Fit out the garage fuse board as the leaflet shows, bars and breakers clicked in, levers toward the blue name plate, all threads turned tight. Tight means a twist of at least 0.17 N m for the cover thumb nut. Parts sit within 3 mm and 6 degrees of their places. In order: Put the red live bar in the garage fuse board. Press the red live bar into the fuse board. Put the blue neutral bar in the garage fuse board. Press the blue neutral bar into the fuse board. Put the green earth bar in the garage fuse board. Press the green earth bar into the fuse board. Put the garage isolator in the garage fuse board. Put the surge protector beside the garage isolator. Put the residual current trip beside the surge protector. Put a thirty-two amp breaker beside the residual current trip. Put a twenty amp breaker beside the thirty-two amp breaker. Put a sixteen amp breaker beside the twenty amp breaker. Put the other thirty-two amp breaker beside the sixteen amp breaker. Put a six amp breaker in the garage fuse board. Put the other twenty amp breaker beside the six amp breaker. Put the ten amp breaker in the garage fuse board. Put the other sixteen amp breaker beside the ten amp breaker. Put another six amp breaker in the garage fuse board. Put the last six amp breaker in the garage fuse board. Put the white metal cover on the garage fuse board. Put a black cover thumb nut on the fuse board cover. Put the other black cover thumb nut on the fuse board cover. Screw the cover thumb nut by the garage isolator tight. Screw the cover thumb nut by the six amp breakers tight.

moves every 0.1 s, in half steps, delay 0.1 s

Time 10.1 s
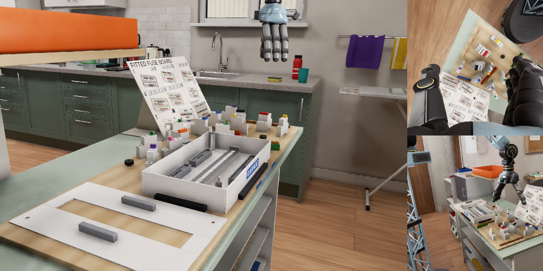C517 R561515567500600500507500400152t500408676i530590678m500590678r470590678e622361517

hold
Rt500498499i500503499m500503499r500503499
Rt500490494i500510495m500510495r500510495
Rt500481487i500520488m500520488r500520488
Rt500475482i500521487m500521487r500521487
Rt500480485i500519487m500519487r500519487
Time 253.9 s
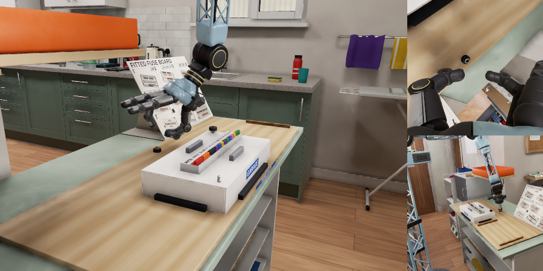C517 R468570490448583479438447443042t500466658i530625657m500532660r470625657e515403464

R493504493551452494500
R491504494547454492500
R494506494540460492500
R494510494532466492500
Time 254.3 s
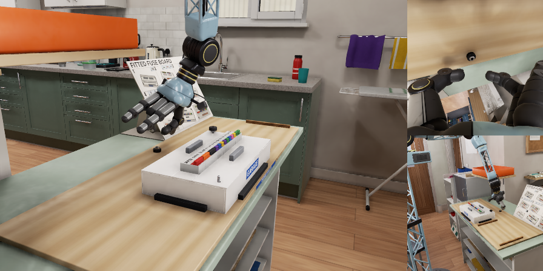C517 R467571489457590492462474411042t500466658i530625657m500532660r470625657e507402448

R497518495526474493500
R496526498520480495500
R499530498512488497500
R500524500
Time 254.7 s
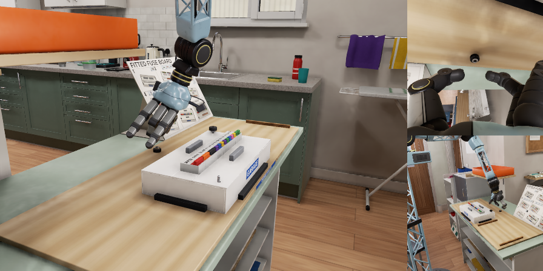C517 R467575489461592499478490403042t500466658i530625657m500532660r470625657e504407439

R500516500
hold
hold
hold
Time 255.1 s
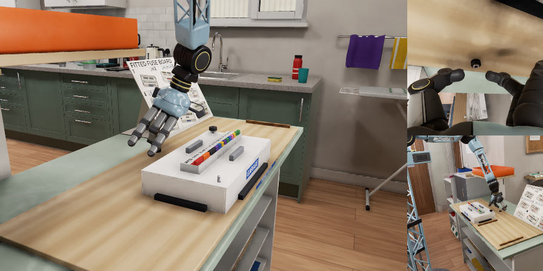C517 R467578489461592500479491403042t500466658i530625657m500532660r470625657e504409439

hold
hold
R499506498
R501516497
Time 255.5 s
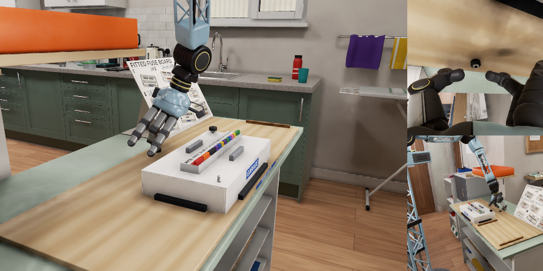C517 R467578489461592500479491403042t500466658i530625657m500532660r470625657e504410439

R500526496
R500530496
R500524496
R501516497
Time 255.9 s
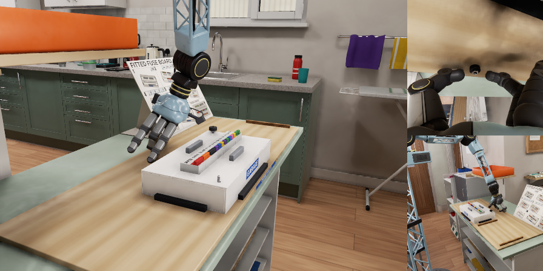C517 R467583488461592500479491403042t500466658i530625657m500532660r470625657e504415439

hold
hold
hold
Rt500504500m500497500
Rt500506500m500495500
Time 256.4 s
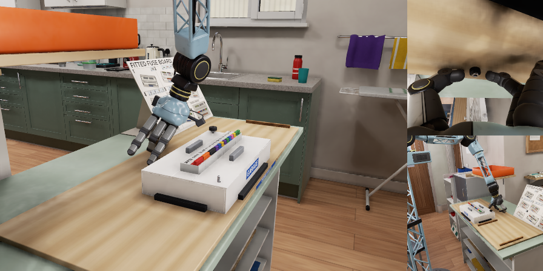C517 R467584488461592501478492403041t500467657i530625657m500531660r470625657e504415438

Rm500495500
Rm500495500
Rm500495500
Rt500502500m500495500
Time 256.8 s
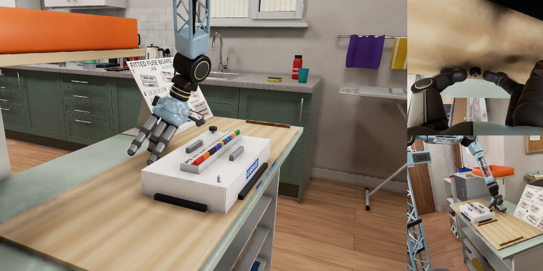C517 R467584488461592501478492403030t500471657i530625657m500525660r470625657e504415439

Rt500503500m500495500
Rt500504500m500495500
Rm500495500
Rt500504500m500495500
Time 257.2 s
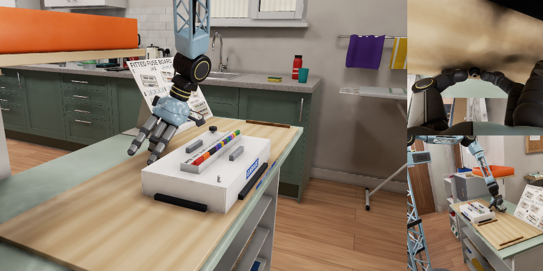C517 R467584488461592501478492403022t500474658i530625657m500519660r470625657e504415439

Rt500504500m500495500
Rt500500499m500498499
Rt500502499i500497502m500496497r500495505
Ri500493506r500493506
Rt500504499i500493506m500495498r500493506
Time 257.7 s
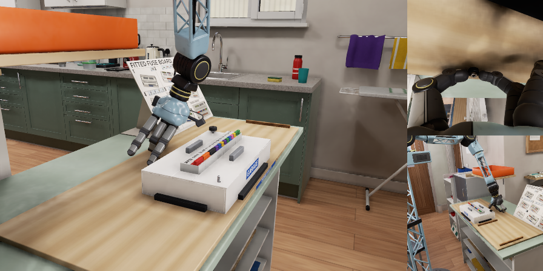C517 R467584488461592501478491403019t500475657i530621660m500517660r470621660e504415439

Ri500492506r500492506
Ri500492506r500492506
Ri500492506r500492506
Ri500492506r500492505
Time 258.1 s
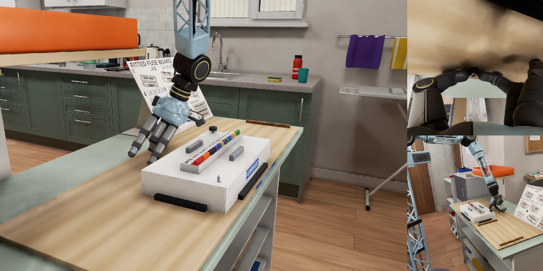C517 R467584488461592500479491403018t500475658i530616664m500516660r470612667e504415439

hold
R500504500502500499500
Ri500494504r500495502
hold
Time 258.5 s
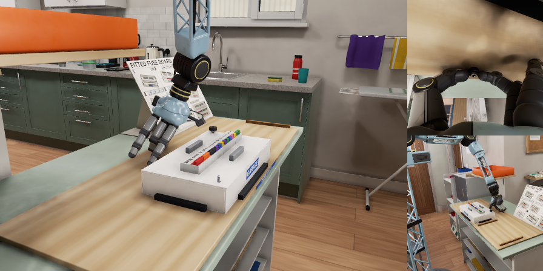C517 R467584488462592499479490403018t500475658i530615665m500516660r470605671e504415439

Rr500495502
Ri500493505e504498514
R501504502e513488539
Re518482552
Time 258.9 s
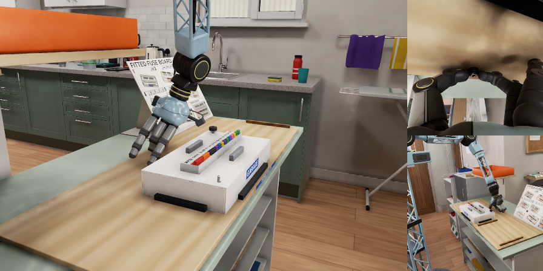C517 R467584488462592499478490403018t500475658i530615665m500516660r470600673e505413443

Re520482551
Re520486547
Re522492550
Re520492547
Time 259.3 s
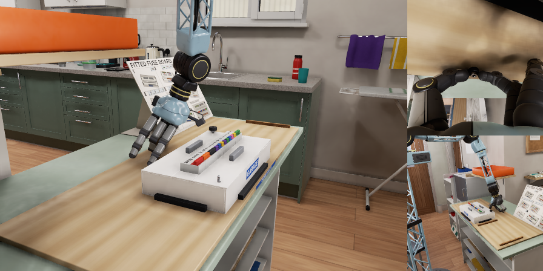C517 R467584488462592499479490403018t500475658i530615665m500516660r470600673e510410455

Re521494541
Re521496541
Re519498538
Re519500535
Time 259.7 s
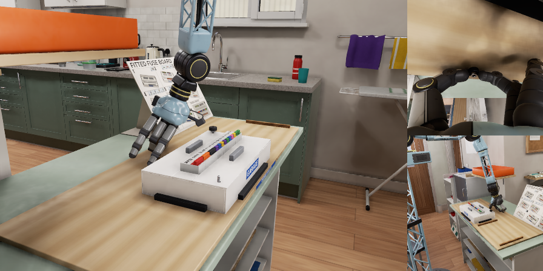C517 R467584488462592499478490403018t500475658i530615665m500517660r470600673e515408465

R501502502e515498528
R501496502
R501488502
R501476497
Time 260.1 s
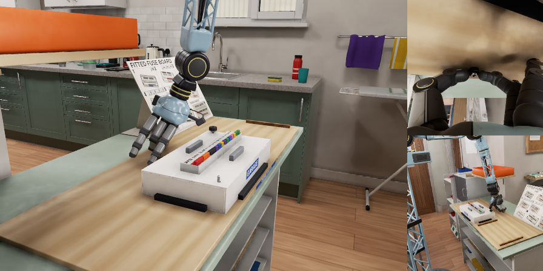C517 R467583488462592500478491403018t500476658i530612668m500517660r470600673e518407469

R502466492
R501458478i500499500m500496499r500502499
R502460461i500502499m500497499r500506498
R493466436500498500500i500502498r500507497
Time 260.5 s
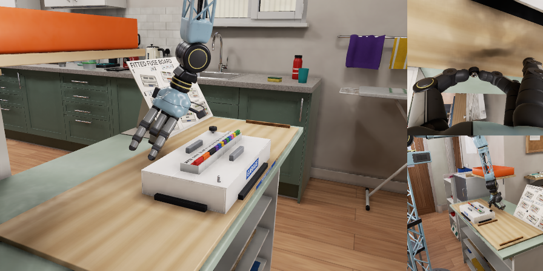C517 R467575484461592500478491403018t500476658i530609669m500517661r470603672e515399464

R486478414t500502499m500496498r500506497
R481490398500498500500i500505496
R478496393500496500500r500503498
R476498390
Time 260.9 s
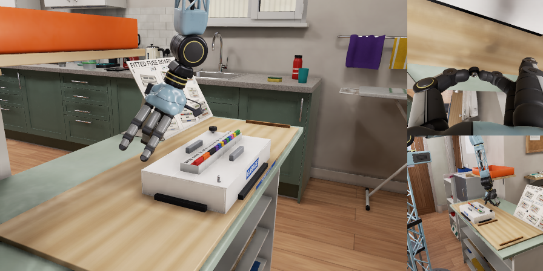C517 R464572465461592499480491402018t500476658i530610669m500517661r470608669e507395446

R475496393500496500500
R478498389
R478498389500496500500
R476498390
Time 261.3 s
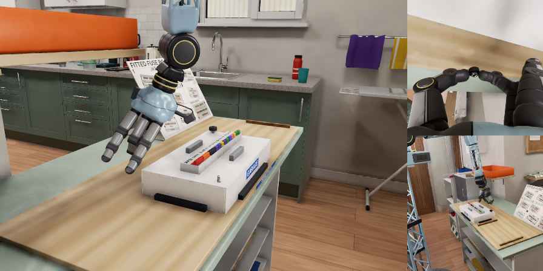C517 R459572443461592498483491402018t500476658i530612667m500517661r470610668e501394426

R477498392501496497500
R480498392501494497500
R485498394500488496500
R498500398497478492500
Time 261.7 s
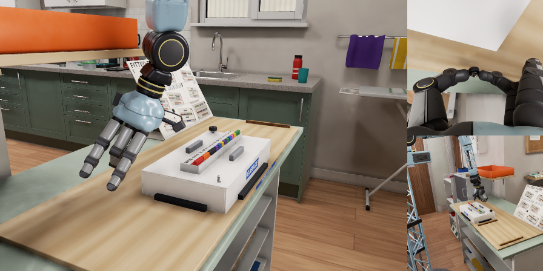C517 R455571421463593497487491401018t500476658i530613667m500517661r470610668e499393409

R510500407499468487500
R528500421500456481500
R543500433501446476500
R553500446502438473500
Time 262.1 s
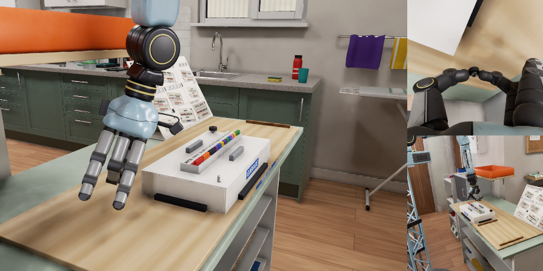C517 R461572404477597489514492401018t500476658i530613667m500517661r470610668e499391412

R554498454505434471500i500503498m500495497r500498501e523518651
R553498457509434473500t500503499i500502499m500494497r500496502e521530621
R556498451511434472500i500500499r500495503e513536574
R558500450515434472500i500498501r500495503e501534516
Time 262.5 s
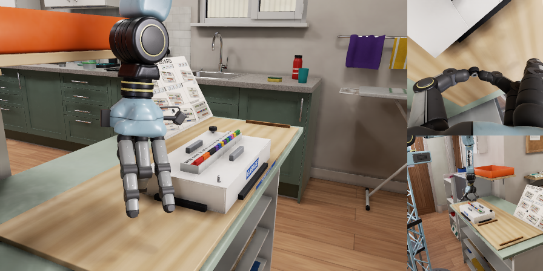C517 R472572394500599490555491417017t500476658i530613667m500517660r470606670e502395431

R555500452522436472500i500496503r500495503e488530462
R552502456531442471500i500492505
R547502459539446471500i500494503r500497501
R540500466544452472500i500498501r500498501
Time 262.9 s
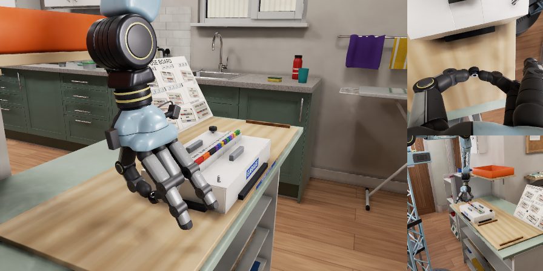C517 R483572386519597513582491444017t500476658i530606671m500517660r470601673e499400418

R537502472548458475500i500497502
R531502478553464479500i500495503
R528502480557468481500i500496502m500494497
R525500480559470482500
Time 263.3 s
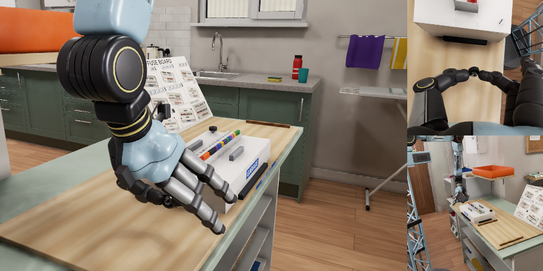C517 R490572382525583550593493465017t500476658i530602673m500517660r470600674e498408388

R525500480560472486500i500499500
R524502482559472489500e542594360
R524504485557472493500e550604372
R522508486553474495500
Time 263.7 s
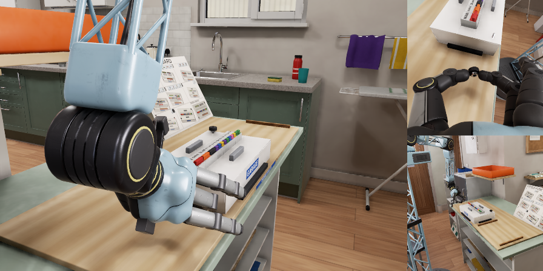C517 R495571379519556581598495481017t500476658i530601673m500517660r470600674e506426361

R518514487547478499500
R514524492537484503500
R508534495525490506500
R504536500514494508500
